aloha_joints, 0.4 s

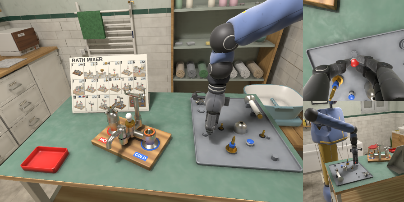R joints 109 45 -126 119 -64 1 -154, 650 -275 52, 0 0 -100, 69 -73 0, 13, tips 0 -19 176, 15 16 177, -15 17 177. Torso joints 702. Base. Camera 228 146 552, 78 -31 -54, -40 -91 -6
[1.899, 0.792, -2.206, 2.073, -1.118, 0.012, -2.687, 0.08, 0.000, -0.019, 0.176, 0.015, 0.016, 0.177, -0.015, 0.017, 0.177, 0.702, 0.000, 0.000, 0.000]

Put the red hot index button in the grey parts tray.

[1.894, 0.791, -2.209, 2.072, -1.116, 0.003, -2.687, 0.00, 0.000, -0.006, 0.171, 0.015, 0.008, 0.174, -0.015, 0.007, 0.174, 0.701, 0.000, 0.000, 0.000]
